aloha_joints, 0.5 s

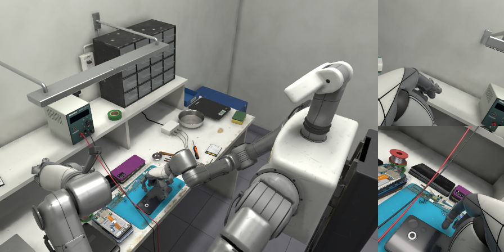R joints 35 8 -61 106 3 -91 73, 533 110 33, -2 16 -99, 100 9 0, 41, tips 13 12 128, 16 90 130, 7 48 70, -11 46 61. L joints 12 63 28 114 -111 70 -111, 575 405 395, 52 -64 -57, -81 -59 -8, 104, tips 9 10 133, 25 -112 135, 7 -113 135, -11 -113 131. Torso joints 689. Camera -2 705 964, 44 -68 -59, -82 -57 5
[0.206, 1.093, 0.496, 1.997, -1.944, 1.225, -1.932, 1.00, 0.009, 0.010, 0.133, 0.025, -0.112, 0.135, 0.007, -0.113, 0.135, -0.011, -0.113, 0.131, 0.604, 0.138, -1.064, 1.858, 0.046, -1.589, 1.269, 0.39, 0.013, 0.012, 0.128, 0.016, 0.090, 0.130, 0.007, 0.048, 0.070, -0.011, 0.046, 0.061, 0.689]

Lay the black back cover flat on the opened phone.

[0.207, 1.094, 0.497, 1.998, -1.944, 1.226, -1.931, 1.00, 0.009, 0.010, 0.133, 0.025, -0.112, 0.135, 0.007, -0.113, 0.135, -0.011, -0.113, 0.131, 0.642, 0.272, -1.124, 2.084, -0.020, -1.608, 1.254, 0.47, 0.012, 0.006, 0.134, 0.016, 0.096, 0.135, 0.007, 0.047, 0.079, -0.011, 0.044, 0.070, 0.688]
